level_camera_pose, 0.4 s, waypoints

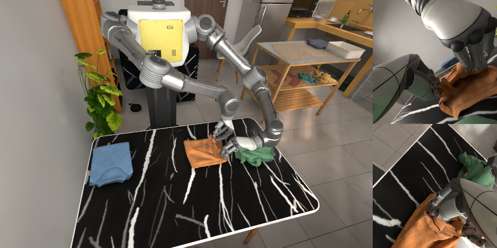R 181 669 647, -55 83 -12, 81 56 19, 0, tips 18 46 134, 26 57 136, 3 55 135, -11 50 131. L 210 669 532, -63 76 -14, 74 65 17, 0, tips 17 -41 134, 25 -52 135, 7 -52 135, -11 -51 132. Base. Camera 1461, 3 67 74, 100 -4 0
R545667412445583488581556519000t500500500i500500500m500500500r500500500 L552667383437576486574565517000t500500500i500500500m500500500r500500500 B500500500

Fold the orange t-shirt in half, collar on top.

Rt507544473i493473486m503487492r500501500 L552667383437577486575564517000t506456475i492525486m498513493
